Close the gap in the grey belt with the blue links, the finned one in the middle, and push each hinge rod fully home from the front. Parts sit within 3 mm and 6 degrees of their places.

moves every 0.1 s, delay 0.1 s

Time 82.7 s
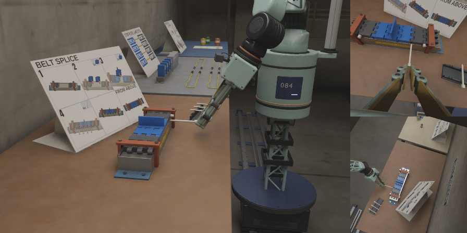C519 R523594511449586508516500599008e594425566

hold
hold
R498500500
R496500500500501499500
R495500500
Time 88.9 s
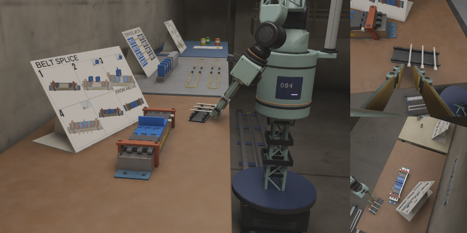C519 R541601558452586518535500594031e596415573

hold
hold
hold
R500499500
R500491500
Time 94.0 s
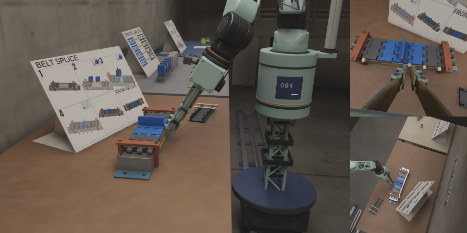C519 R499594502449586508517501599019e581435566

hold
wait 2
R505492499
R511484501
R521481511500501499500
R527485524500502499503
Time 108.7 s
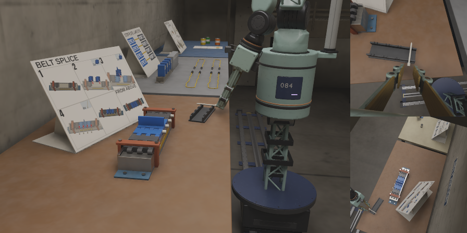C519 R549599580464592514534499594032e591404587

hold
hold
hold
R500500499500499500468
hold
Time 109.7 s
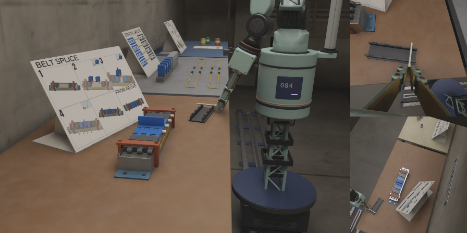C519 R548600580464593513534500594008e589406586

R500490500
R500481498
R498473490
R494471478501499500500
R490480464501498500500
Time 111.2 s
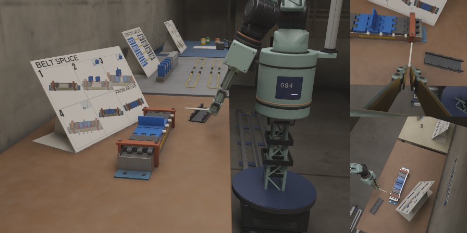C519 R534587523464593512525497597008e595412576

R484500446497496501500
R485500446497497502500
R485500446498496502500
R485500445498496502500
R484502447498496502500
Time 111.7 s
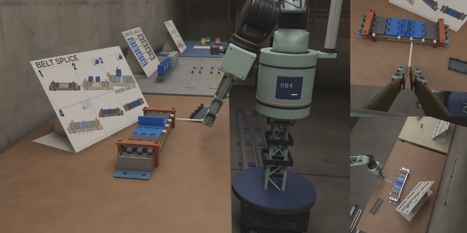C519 R526587494464593510520497598008e593426566

R482505451497497502500
R481511458497497502500
R483515474
R486516490
R491510499
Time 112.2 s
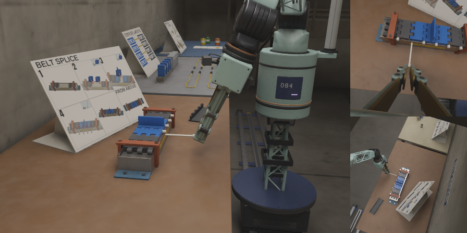C519 R518592473464593508516498599008e589445556

hold
hold
hold
hold
R500501500
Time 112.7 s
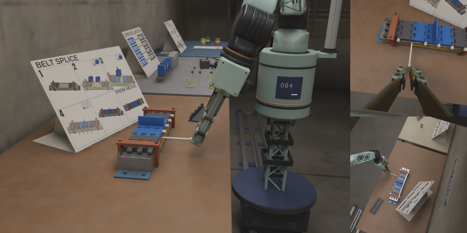C519 R517593474462592506515500599008e589445556

hold
R499501500
hold
hold
hold
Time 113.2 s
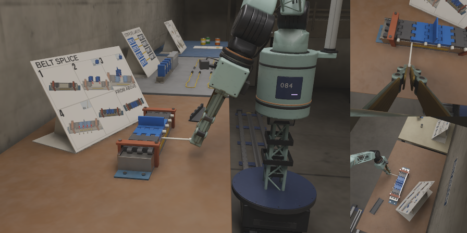C519 R517594474462592506516500599008e588446555

R498500500
R495500500500500499500
R493500501
R493500501
R492500501
R489500501
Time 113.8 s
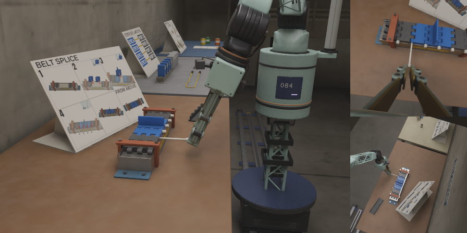C519 R514593474463593506516500599008e586447556

R486501502
R485500502
R484500503
R484500503
R485500502
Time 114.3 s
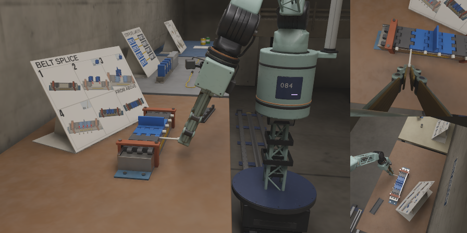C519 R507594475463593506516500599008e582449557

R485499502
R484500502
R484501503
R486501502
R489500502
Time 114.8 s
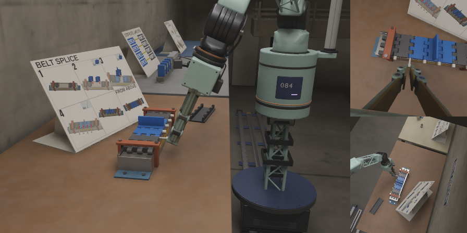C519 R499594476464593506516500599008e578451558

R491500501
R493500501
hold
hold
hold
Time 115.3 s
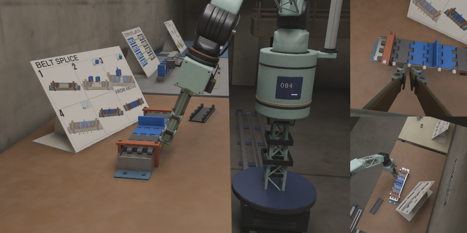C519 R495594477463593506516500599008e575452559

hold
R499500501
R499499501
hold
hold
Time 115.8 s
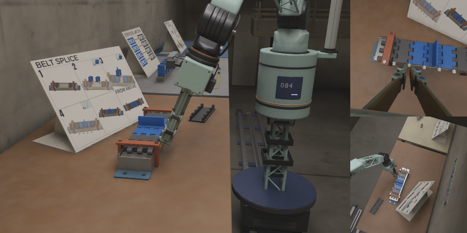C519 R495593477463593506515500599008e575452559

hold
R499500500500500500512
hold
R500500500
hold
hold
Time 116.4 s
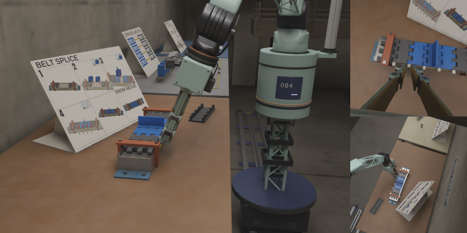C519 R495593477464593506516500599021e575452559

hold
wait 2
R503492500500500500505
R507483499500500500515
R512469498
R515462498500500500513
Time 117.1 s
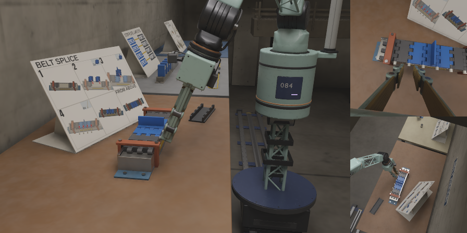C519 R497589477463593505515500599036e577449560

R516457497
R517459497501501500505
R513469497
R508479498
R503491500501500499500
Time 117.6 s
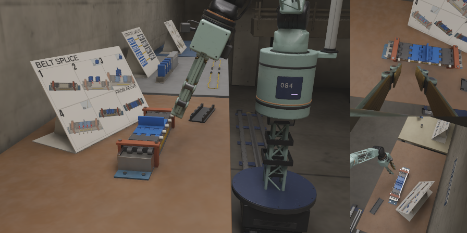C519 R504569475462593505516501599049e584436563

hold
hold
R500500500
hold
hold
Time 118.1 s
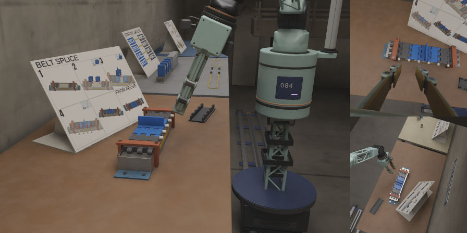C519 R505568475463593506516500599049e584435564

hold
hold
hold
hold
hold
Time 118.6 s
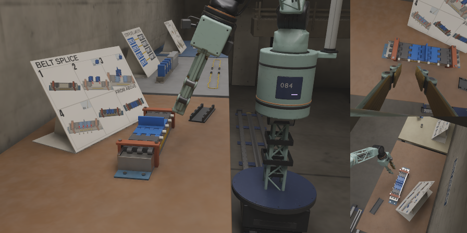C519 R505568475463593506516500599049e584435564

done
